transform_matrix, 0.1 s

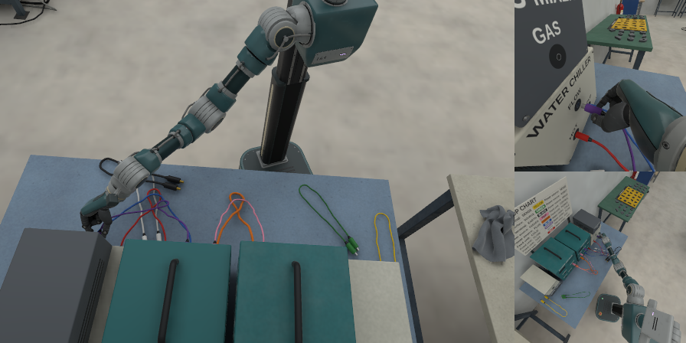R 403 -805 139, 55 -20 -81, -34 -94 0, 4, tips 18 34 124, 15 62 126, 7 45 62, -10 43 56, -22 42 51. Base. Camera 819 -538 1108, -44 22 -87, 31 95 8
matrix: 0.758 -0.343 0.555 0.403 -0.277 -0.939 -0.202 -0.805 0.590 -0.001 -0.807 0.139; gripper: 0.004; thumb: 0.018 0.034 0.124; index: 0.015 0.062 0.126; middle: 0.007 0.045 0.062; ring: -0.010 0.043 0.056; little: -0.022 0.042 0.051
base: 0.000 0.000 0.000

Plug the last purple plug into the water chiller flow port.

matrix: 0.763 -0.327 0.557 0.403 -0.265 -0.945 -0.192 -0.805 0.589 -0.001 -0.808 0.139; gripper: 0.000; thumb: 0.019 0.048 0.119; index: 0.017 0.048 0.121; middle: 0.006 0.045 0.063; ring: -0.010 0.044 0.055; little: -0.021 0.042 0.051
